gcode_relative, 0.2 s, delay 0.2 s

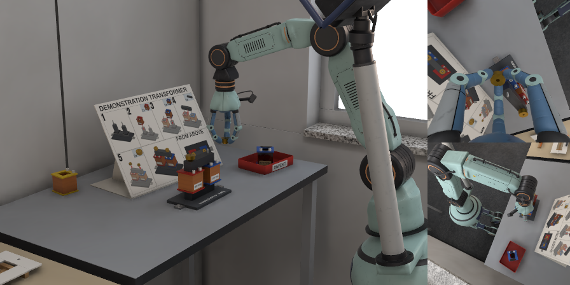R 469 -27 161, -1 -1 -100, -34 94 -1, 22, tips 0 -20 146, 15 9 146, -17 9 146. Base. Camera -474 1721 717, 47 -84 -28, -87 -49 -1

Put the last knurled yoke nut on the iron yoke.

G91 G1 X7.2 Y17.0 Z14.0 A0.1 B0.2 C15.8 S7.4
